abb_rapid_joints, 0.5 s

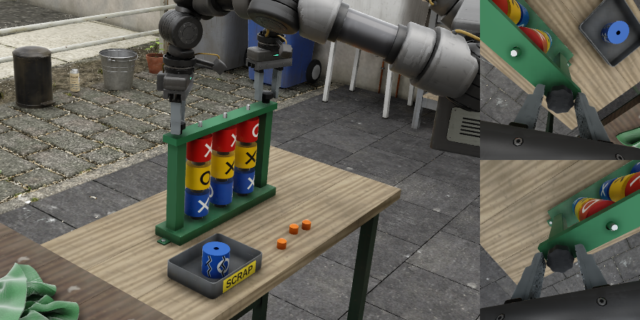R joints 122 -3 -131 85 -49 35 -148, 561 -42 279, 0 0 -100, 55 84 0, 41. L joints 110 17 -122 59 -78 29 145, 656 274 278, 0 0 -100, -28 96 0, 41. Torso joints 729. Base. Camera 56 1536 783, 31 -87 -38, -93 -36 6
T_ROB_R: MoveAbsJ [122.0,-3.1,-131.2,85.0,-49.3,35.2,-147.5], vmax, fine, tool0;
T_ROB_R: g_MoveTo 41.3;
T_ROB_L: MoveAbsJ [109.5,17.2,-122.1,58.5,-77.6,29.3,145.5], vmax, fine, tool0;
T_ROB_L: g_MoveTo 41.3;
Set_torso [729.2];
Set_base [0.0,0.0,0.0];

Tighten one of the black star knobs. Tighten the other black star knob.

T_ROB_R: MoveAbsJ [122.0,-3.0,-131.1,85.3,-49.3,35.1,-147.4], vmax, fine, tool0;
T_ROB_R: g_MoveTo 18.3;
T_ROB_L: g_MoveTo 18.3;
Set_base [-0.1,0.0,0.0];
